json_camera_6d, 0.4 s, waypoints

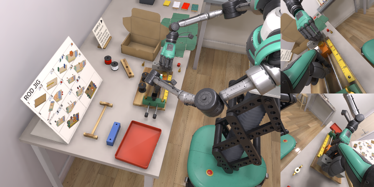R 163 -155 1593, -8 72 68, -22 66 -72, 26, tips 17 26 124, 21 66 126, 4 67 125, -13 67 122, -28 63 109. L 93 -17 1522, -2 67 74, -23 72 -65, 0, tips 14 -39 124, 17 -50 125, 7 -44 68, -10 -42 61, -21 -40 55. Base. Camera 1157, 1 -67 -75
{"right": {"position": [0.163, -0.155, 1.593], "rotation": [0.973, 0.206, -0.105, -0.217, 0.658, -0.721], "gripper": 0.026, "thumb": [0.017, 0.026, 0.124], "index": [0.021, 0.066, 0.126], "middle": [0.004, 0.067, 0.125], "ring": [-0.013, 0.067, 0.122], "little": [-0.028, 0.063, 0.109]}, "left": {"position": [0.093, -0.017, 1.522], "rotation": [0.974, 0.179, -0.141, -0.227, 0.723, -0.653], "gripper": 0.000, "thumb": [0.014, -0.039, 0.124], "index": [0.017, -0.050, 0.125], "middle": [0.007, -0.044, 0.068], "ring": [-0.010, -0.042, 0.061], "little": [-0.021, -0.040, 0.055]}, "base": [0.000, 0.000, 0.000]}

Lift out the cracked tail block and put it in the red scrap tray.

{"right": {"position": [0.162, -0.167, 1.581], "rotation": [0.972, 0.208, -0.106, -0.219, 0.656, -0.722], "gripper": 0.011, "thumb": [0.016, 0.049, 0.116], "index": [0.021, 0.052, 0.121], "middle": [0.004, 0.060, 0.122], "ring": [-0.012, 0.063, 0.120], "little": [-0.028, 0.064, 0.109]}, "left": {"position": [0.095, -0.010, 1.528], "rotation": [0.973, 0.177, -0.145, -0.228, 0.722, -0.653], "gripper": 0.000, "thumb": [0.016, -0.044, 0.123], "index": [0.018, -0.047, 0.124], "middle": [0.007, -0.044, 0.069], "ring": [-0.010, -0.041, 0.061], "little": [-0.021, -0.040, 0.056]}, "base": [0.000, 0.000, 0.000]}
